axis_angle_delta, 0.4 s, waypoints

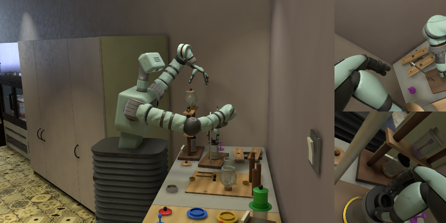R 472 20 128, 0 0 -100, -79 61 0, 25, tips 14 18 104, 18 56 105, 4 56 105. L 377 118 452, -11 -2 -99, -96 -24 11, 81, tips 13 10 103, 18 -89 104, 3 -90 105. Base. Camera 602 -1947 697, -19 96 -20, 98 19 -3

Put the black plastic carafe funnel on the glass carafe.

right position: 0.0 0.0 0.7; rotation: -0.49 -0.87 0.01 1.7; gripper: 1.1; thumb: 0.1 1.1 -0.2; index: -0.1 -0.5 -0.1; middle: 0.0 -0.3 -0.1
left position: 0.1 0.0 0.0; rotation: 0.45 0.89 -0.11 0.1
